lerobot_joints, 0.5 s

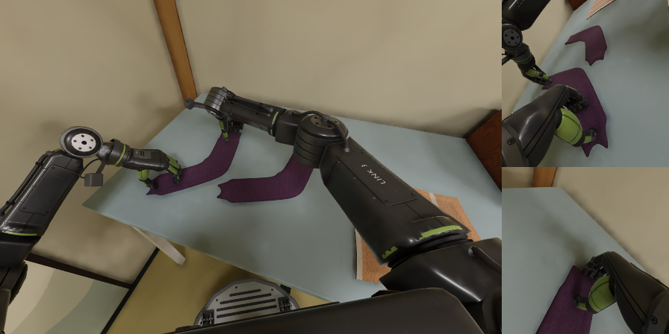R joints 84 -2 -88 45 49 -74 73, 671 -4 15, 1 0 -100, 94 -34 1, 45, tips 16 17 124, 21 77 125, 4 77 124, -12 78 122, -27 80 109. L joints 41 46 -30 102 85 -84 -39, 457 208 15, 2 -1 -100, -27 96 -1, 45, tips 15 -17 124, 21 -77 125, 4 -77 125, -12 -78 122, -27 -80 109. Torso joints 259. Base. Head -8 49. Camera 95 -10 466, 65 -9 -75, -14 -99 0
{"right_j1.pos": 83.9, "right_j2.pos": -2.3, "right_j3.pos": -88.2, "right_j4.pos": 45.1, "right_j5.pos": 48.6, "right_j6.pos": -73.7, "right_j7.pos": 73.3, "right_grip.pos": 47, "right_thumb_x.pos": 16.0, "right_thumb_y.pos": 16.6, "right_thumb_z.pos": 123.9, "right_index_x.pos": 21.1, "right_index_y.pos": 77.0, "right_index_z.pos": 125.4, "right_middle_x.pos": 4.2, "right_middle_y.pos": 76.9, "right_middle_z.pos": 124.4, "right_ring_x.pos": -12.4, "right_ring_y.pos": 78.0, "right_ring_z.pos": 121.7, "right_little_x.pos": -27.3, "right_little_y.pos": 79.9, "right_little_z.pos": 109.1, "left_j1.pos": 41.2, "left_j2.pos": 46.4, "left_j3.pos": -29.6, "left_j4.pos": 102.0, "left_j5.pos": 84.7, "left_j6.pos": -84.4, "left_j7.pos": -38.7, "left_grip.pos": 47, "left_thumb_x.pos": 14.8, "left_thumb_y.pos": -17.0, "left_thumb_z.pos": 123.9, "left_index_x.pos": 20.8, "left_index_y.pos": -76.8, "left_index_z.pos": 125.1, "left_middle_x.pos": 4.0, "left_middle_y.pos": -76.7, "left_middle_z.pos": 125.1, "left_ring_x.pos": -12.4, "left_ring_y.pos": -78.2, "left_ring_z.pos": 121.6, "left_little_x.pos": -27.3, "left_little_y.pos": -79.9, "left_little_z.pos": 109.2, "t1.pos": 259.4, "forward.pos": 0.0, "left.pos": 0.0, "turn_left.pos": 0.0, "pan.pos": -8.0, "tilt.pos": 49.1}

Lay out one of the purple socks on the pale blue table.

{"right_j1.pos": 83.0, "right_j2.pos": -3.0, "right_j3.pos": -89.5, "right_j4.pos": 43.7, "right_j5.pos": 49.3, "right_j6.pos": -72.9, "right_j7.pos": 73.8, "right_grip.pos": 39, "right_thumb_x.pos": 14.6, "right_thumb_y.pos": 21.0, "right_thumb_z.pos": 124.2, "right_index_x.pos": 21.0, "right_index_y.pos": 72.3, "right_index_z.pos": 125.4, "right_middle_x.pos": 4.2, "right_middle_y.pos": 73.2, "right_middle_z.pos": 125.5, "right_ring_x.pos": -12.4, "right_ring_y.pos": 73.0, "right_ring_z.pos": 121.7, "right_little_x.pos": -27.3, "right_little_y.pos": 74.9, "right_little_z.pos": 109.1, "left_j1.pos": 40.7, "left_j2.pos": 45.9, "left_j3.pos": -30.4, "left_j4.pos": 100.9, "left_j5.pos": 84.1, "left_j6.pos": -84.1, "left_j7.pos": -39.5, "left_grip.pos": 30, "left_thumb_x.pos": 14.7, "left_thumb_y.pos": -20.9, "left_thumb_z.pos": 124.8, "left_index_x.pos": 20.7, "left_index_y.pos": -72.8, "left_index_z.pos": 126.0, "left_middle_x.pos": 4.0, "left_middle_y.pos": -72.8, "left_middle_z.pos": 125.8, "left_ring_x.pos": -12.4, "left_ring_y.pos": -73.2, "left_ring_z.pos": 121.7, "left_little_x.pos": -27.3, "left_little_y.pos": -74.9, "left_little_z.pos": 109.1, "t1.pos": 258.4, "forward.pos": -0.2, "left.pos": 0.1, "turn_left.pos": 0.0, "pan.pos": -8.0, "tilt.pos": 49.0}
